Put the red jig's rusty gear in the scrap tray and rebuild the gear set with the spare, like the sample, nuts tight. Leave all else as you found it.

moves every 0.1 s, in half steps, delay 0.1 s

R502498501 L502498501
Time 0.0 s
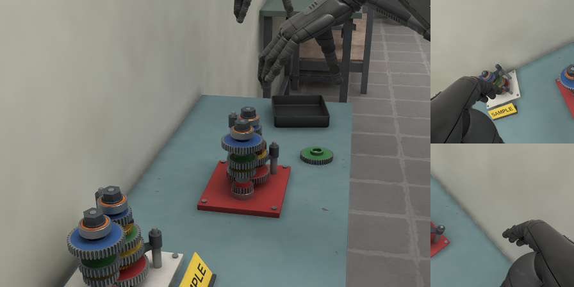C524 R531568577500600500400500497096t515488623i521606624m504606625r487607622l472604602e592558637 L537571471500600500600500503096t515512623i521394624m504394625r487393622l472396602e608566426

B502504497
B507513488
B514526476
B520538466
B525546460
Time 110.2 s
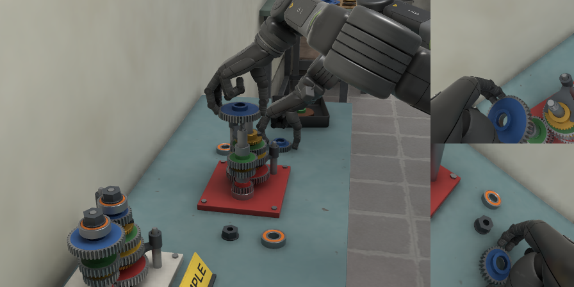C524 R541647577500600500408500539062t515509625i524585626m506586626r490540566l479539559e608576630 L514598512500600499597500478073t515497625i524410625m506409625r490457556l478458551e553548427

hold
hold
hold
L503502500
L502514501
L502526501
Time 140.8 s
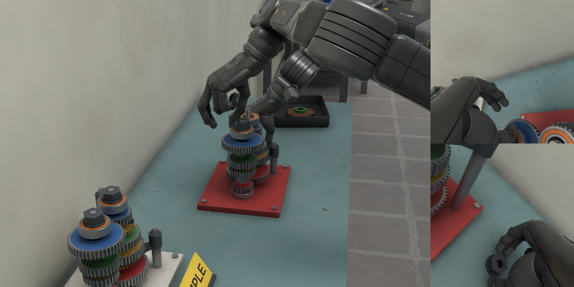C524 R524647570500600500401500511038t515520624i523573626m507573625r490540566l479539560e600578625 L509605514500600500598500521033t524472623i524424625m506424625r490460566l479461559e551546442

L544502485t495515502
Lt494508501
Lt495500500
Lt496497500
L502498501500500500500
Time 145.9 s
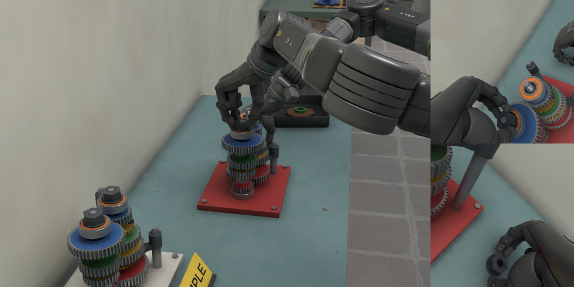C524 R524647570500600500401500511038t515520624i523573626m506573625r490540566l479539560e600578625 L514606513500600500573500432020t517471624i524436625m504436626r490459556l478458551e551557419

L502498497500552500500t498472489i497516494m501516492
L502498497500552500500t498469487i497517494m501518491e492526497
L502498497500550500500
L504498498500548500500t496469487
L504498498500538500500
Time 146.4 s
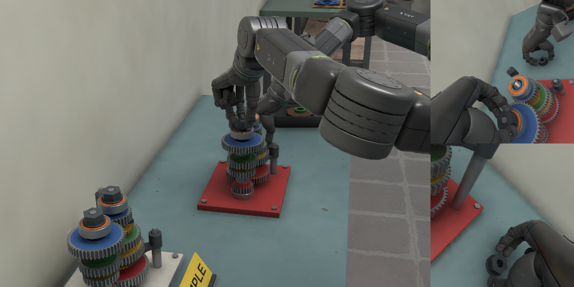C524 R524647570500600500401500511038t515520624i523573626m507573625r490540566l479539560e600578625 L514606513499600500535500406019t520471624i524437625m505436626r490457556l478458551e549565417

L504498498498528499500t494470487
L504498498500520497500
L506498499500520497500t492470487
L504498498498520499500
L503498500500500500500t490470488
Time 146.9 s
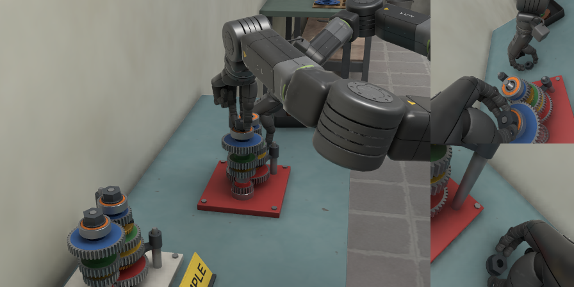C524 R524647570500600500401501511038t515520624i523573626m506573625r490540566l479539560e600578625 L514606513500600500517500401019t522470624i524437625m505436626r490457556l478458551e548569418

hold
Lt488470487m501517492
hold
hold
R501500498t500501500i500498500m500499500 L503496500t493472489i498515495m500516493
Rt500505500i500494500m500495500 Lt494487496i499507498m501507497
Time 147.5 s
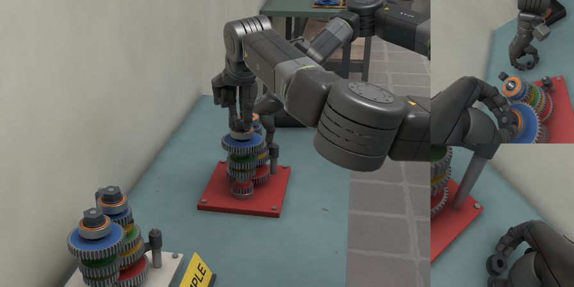C524 R524647570500600500401500511038t515521624i523573626m507573625r490540566l479539560e600578625 L514606513499600501521501402019t521471624i524437625m505436626r490457556l478458551e548568418

Lt500501500i499500500m500499500
Rt500505500i500494500m500495500 L501496498i499498500
Rt500504500i500494500m500495500 Lt500502500i500498500m500498500
Rt500504500i500494500m500495500 Lt500502500i500498500m500497500
Rt500499500i500499500m500495500 L501496498t499504500i500497500m500495500
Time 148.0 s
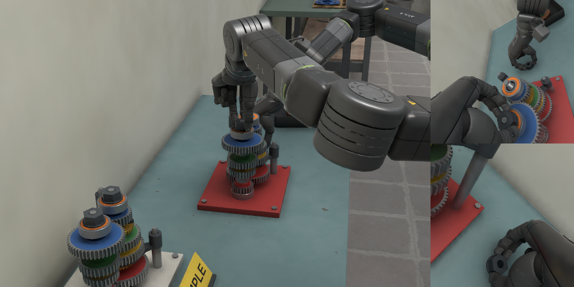C524 R524647570500600500401500511025t515526625i524565626m507566625r490540566l479539560e600578625 L514605513500600500520501402024t522473624i524434626m505434626r490457556l478458551e548568418

Rt500502499i500497499m500499499 L501492498t496509500i500491499m500491499r500500503l500502504
Rt501508498i500496498m500498499r500500499l500500499 L503472500500498500500t495513500i500486499m501487499r500501504l500501503
Rt501514497i499493498m500497498r500500497l501500497 L502446497500496500500t495515501i500484500m501485500r500502507l501502506
Rt501515496m499495498 L504422478498494499500t497510500r500501504l500501503
R503494500t501514497r500500497 L505414454498494499500t498505500r500499504l500500503e521466478
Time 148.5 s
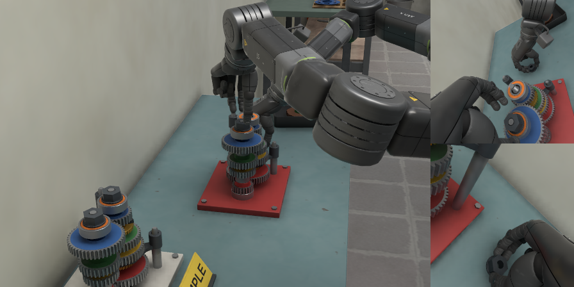C524 R524647570501600500401501511023t515527624i524564625m507565625r490540564l479539558e600578625 L514598512500600501522500402054t517488625i524419625m506419626r490459561l478460555e548566418

R501472498t502513497i499493498r500500497l501500497 L505438419r500500502l500500502e531480451
R501444498i499492498 L504468394500496500500r500500502e538504429
R500414493r500500497 L505492379e544518421
R498390489r500500497l500500498 L506492378500496500500r500501501l501500501
R500384477 L506494378r500501501
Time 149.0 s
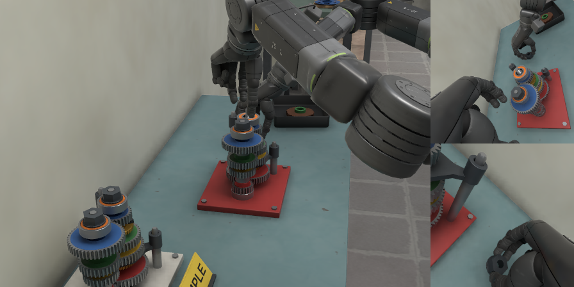C524 R524635569500600500401500511022t515527624i524564626m506565625r490540561l479539555e601574625 L515588489500600500525500403060t515491624i524416626m506415626r490459564l478460558e556564405

R496380465 L508490379500498500500
R496392445500494500500r500501498l500501498e477444463 L507492380498498499500r500500501l500501501
R493404430500486500500e472446457 L506494385498496499500
R490420413500476500500 L505494406
R488436402500470500500r500501499l500501499 L505496434
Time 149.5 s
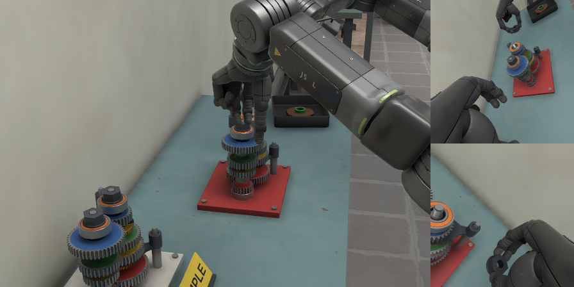C524 R522609557500600500400500505022t515527624i524564626m506565625r490541557l479540552e598560619 L516587459501600500528500404060t515491624i524416626m506415626r490460566l478461560e569570388

R486452395500470500500 L503496465
R488464396500472500500
R491478411499476502500r499501499l500501500
R496488435499484502500
R498494466499492502500
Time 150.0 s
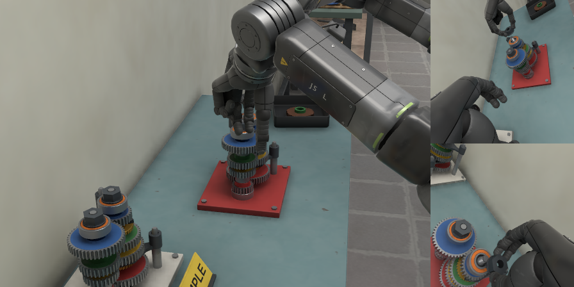C524 R518599532500600501402500481022t515527624i524564626m506565625r490542556l478541551e587555604 L516587452501600500528500404060t515491624i524416626m506415626r490460566l478461560e573572385

R501496488
hold
hold
hold
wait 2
R504498505 L502496504
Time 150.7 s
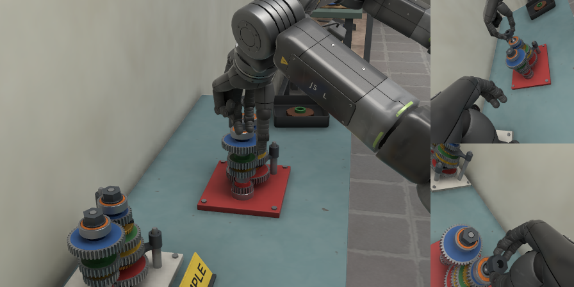C524 R518599529500600500402500479022t515527624i524564626m506565625r490542556l478542551e585555601 L516586452501600500528500404060t515491624i524416626m506415626r490460566l478461560e573572385

hold
hold
L503498502
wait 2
R502508501
R503518500
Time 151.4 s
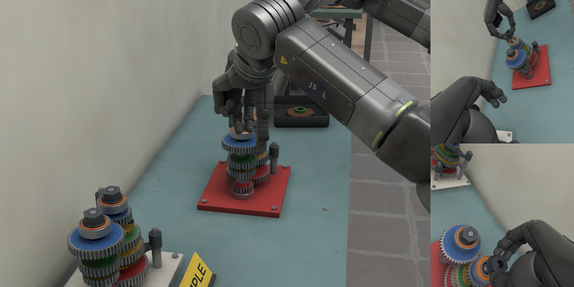C524 R518599529500600500402500479022t515527624i524564626m506565625r490542556l478542551e585555602 L516586453501600500528500404060t515491624i524416626m506415626r490460566l478461560e572572385

R502524501e497506500
R502522501500506500500e496500495
R503514502500544500500
R503504502500584500500
R504500501500608500500
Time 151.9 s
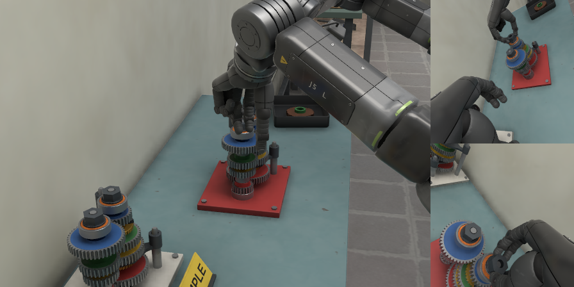C524 R518604529500600500401500490022t514528624i524564626m506565625r490542556l478542551e584555600 L516586453501600500528500404060t515491624i524416626m506415626r490460566l478461560e572572385

R502500501500614500500
R502500501501614498500
R503500502501608498500
R503500502501572498500
R503500502500530500500
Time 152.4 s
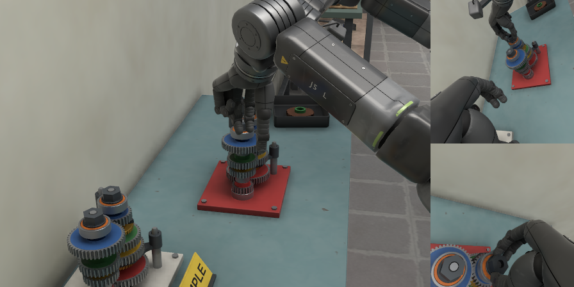C524 R518604529500600499433501575022t513528624i524564626m506565625r490542556l478542551e577548578 L516587453501600500528500404060t515491624i524416626m506415626r490460566l478461560e572572385

R503500502500506500500
Rt505512497i498492497m501495498r500501499
hold
Rt502506499i499496499m500497499
Rt499500500i501500500m499500500r500499500
Rt499499500i500501500m499501500
Rt500499500i500502500m500502500
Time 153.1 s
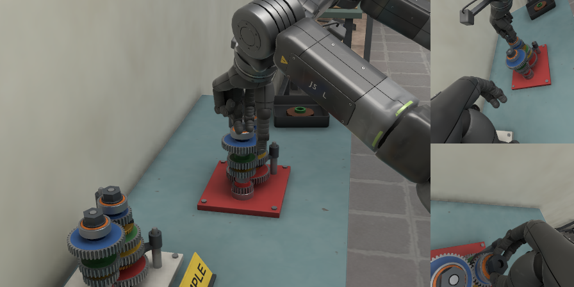C524 R518604529500600500444500583023t514527624i524564626m506565625r490542556l478542551e576548575 L516586453501600500528500404060t515491624i524416626m506415626r490460566l478461560e572572385

R489498504500492500500t500498500i500502500m500503500
R469496512500480500500t500497500i500503500m500504500
R457494518500470500500t501492500i500510500m500509500r500499502l501498502
R458496519499466502500t504495499i500510500r500499506l500499502
R466496519500466503500t504500499r500499505l501498506e505502524
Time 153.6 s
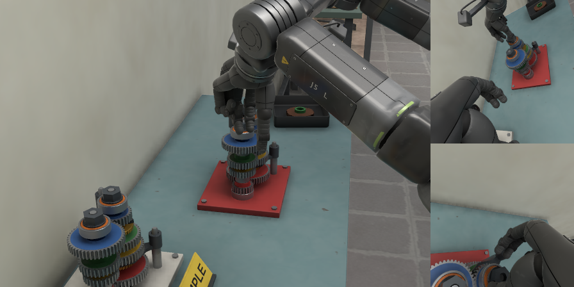C524 R511604531501600500430501571049t514510625i524574626m506574625r490541558l478540552e576550578 L516586452501600500528500404060t515491624i524416626m506415626r490460566l478461560e572572385

R478496523500464503500t502506499l500500504
R491496526500464500500t499509500r500500502l500499503
R504496528500464500500t495511500r500500502l500500502
R514496525500464500500t492511500r500500502
R524498518500464500500t487506500r500500502l501500502
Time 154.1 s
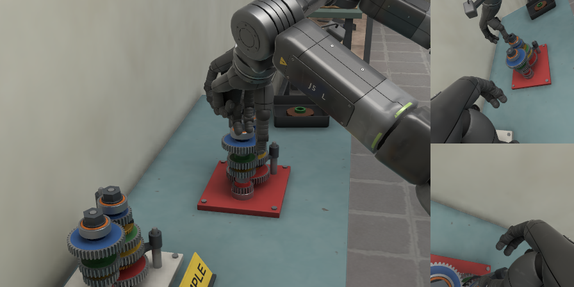C524 R508604535501600500412501548039t526522624i524576626m506576625r490541563l478540558e579551587 L515587453501600500528500404060t515491624i524416626m506415626r490460566l478461560e572572385

R532502504500462500500t487498500r500500502
R534502485502462501500t488493500m501501500r500500502
R529500472500462500500t492490501r500500502l500499501
R517498463500464500500t497489501
R506498462499464502500t501492501l500500501
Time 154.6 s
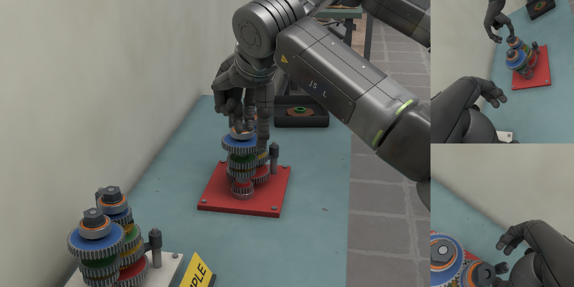C524 R514604533501600500402501522042t508519623i524577626m506577625r490540566l479539559e582552594 L516586453501600500528500404060t515491624i524416626m506415626r490460566l478461560e572572385

R495500464499464502500t504495501
R487498468497464500500t508499501
R479498474500466500500t510503501
R475498484500468500500t510508501
R471498498499472502500t508513500
